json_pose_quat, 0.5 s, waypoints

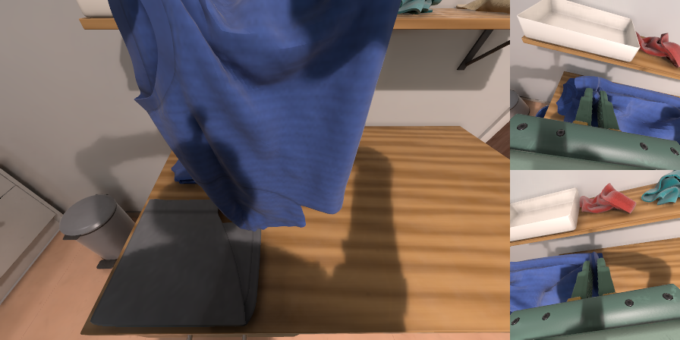R 498 -104 1246, 87 9 -49, 10 -99 0, 10. L 498 103 1240, 86 0 -51, 0 -100 0, 10. Base. Head 0 45. Camera 227 0 1205, 71 0 -70, 0 -100 0
{"right": {"position": [0.498, -0.104, 1.246], "rotation": [0.026, -0.862, -0.045, -0.504], "gripper": 0.010}, "left": {"position": [0.498, 0.103, 1.240], "rotation": [0.001, -0.868, -0.001, -0.496], "gripper": 0.010}, "base": [0.000, 0.000, 0.000], "head": [-0.001, 0.782]}

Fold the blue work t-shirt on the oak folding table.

{"right": {"gripper": 0.006}, "left": {"rotation": [0.002, -0.868, 0.000, -0.496], "gripper": 0.005}, "base": [-0.046, -0.094, -0.001]}
